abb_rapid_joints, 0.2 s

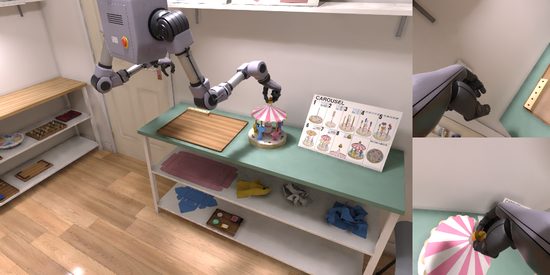R joints 12 11 95 -3 -74 24, 542 -375 253, 0 1 -100, 92 -39 -1, 19, tips 15 30 124, 22 65 125, 5 63 125, -12 42 56, -28 39 52. L joints -28 9 136 0 -50 -1, 381 304 305, 36 12 -92, -93 13 -35, 25, tips 15 -27 124, 22 -67 125, 5 -67 125, -11 -40 66, -27 -37 59. Torso joints 730. Base. Camera -674 -1148 885, 58 62 -52, 71 -70 -4
T_ROB_R: MoveAbsJ [12.4,10.9,95.5,-3.5,-74.1,24.1], vmax, fine, tool0;
T_ROB_R: g_MoveTo 19.1;
T_ROB_R: Set_thumb [15.2,29.8,123.8];
T_ROB_R: Set_index [22.1,65.0,124.9];
T_ROB_R: Set_middle [5.0,62.7,124.6];
T_ROB_R: Set_ring [-11.7,42.4,55.9];
T_ROB_R: Set_little [-27.6,39.4,51.6];
T_ROB_L: MoveAbsJ [-27.6,9.3,135.7,-0.5,-50.2,-0.6], vmax, fine, tool0;
T_ROB_L: g_MoveTo 25.0;
T_ROB_L: Set_thumb [15.2,-26.8,124.4];
T_ROB_L: Set_index [22.2,-66.7,125.2];
T_ROB_L: Set_middle [5.0,-66.8,125.4];
T_ROB_L: Set_ring [-11.3,-40.3,66.0];
T_ROB_L: Set_little [-27.0,-37.2,59.0];
Set_torso [729.7];
Set_base [0.0,0.0,0.0];

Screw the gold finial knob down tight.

T_ROB_R: MoveAbsJ [16.4,4.1,88.2,-23.6,-79.6,47.5], vmax, fine, tool0;
T_ROB_R: g_MoveTo 4.2;
T_ROB_R: Set_thumb [16.2,44.7,119.6];
T_ROB_R: Set_index [21.2,57.9,123.0];
T_ROB_R: Set_middle [5.0,55.9,121.8];
T_ROB_R: Set_ring [-11.5,41.9,56.0];
T_ROB_R: Set_little [-27.3,39.1,51.8];
T_ROB_L: MoveAbsJ [-27.6,9.3,135.7,-0.4,-50.3,-0.6], vmax, fine, tool0;
T_ROB_L: g_MoveTo 24.9;
T_ROB_L: Set_thumb [15.1,-26.2,124.4];
T_ROB_L: Set_index [21.8,-66.8,125.2];
T_ROB_L: Set_middle [5.0,-67.3,125.3];
T_ROB_L: Set_ring [-11.4,-40.3,66.1];
T_ROB_L: Set_little [-27.2,-37.1,59.0];
Set_base [0.0,0.2,0.0];
